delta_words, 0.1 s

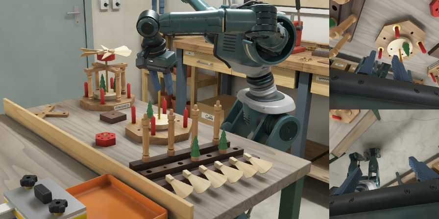R -29 140 1818, 0 100 0, -28 0 96, 110. L -2 316 1142, 20 95 25, -78 -1 63, 38. Base. Camera 500, 0 32 95, 100 -1 0

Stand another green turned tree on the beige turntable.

R right 0 L right 30 up 7 near 53 tipaway 1 ccw 7 tipright 1 open 4 B500500500
